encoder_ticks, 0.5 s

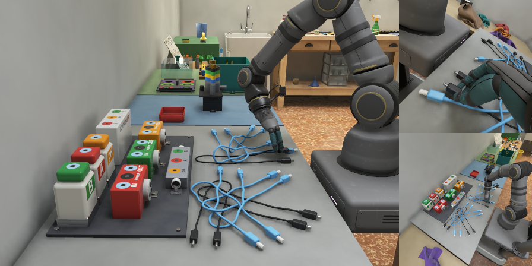R joints 41 22 1 118 17 77 -132, 259 -121 27, -33 0 -94, 2 100 -1, 7, tips 14 27 105, 18 48 106, 3 44 105. Torso joints 518. Base. Camera 476 863 415, 0 -94 -33, -100 0 0
2516,2299,2063,3395,2245,2928,549,7,14,27,105,18,48,106,3,44,105,518,0,0,2048

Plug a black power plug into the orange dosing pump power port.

2407,2056,2110,3497,2123,2765,710,0,14,46,98,17,36,101,3,38,102,519,0,0,2048
